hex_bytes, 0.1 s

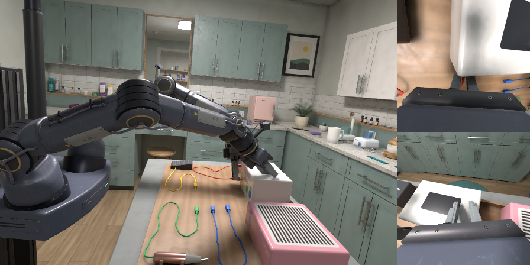R 268 271 803, 71 65 26, 35 0 -94, 25. L 173 349 935, 9 96 -27, 4 -27 -96, 12. Base. Camera 1249, 1 19 98, 100 -8 0

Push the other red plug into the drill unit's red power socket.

7FF7FF7FB800800800C7082D801802800800800FFF800800800
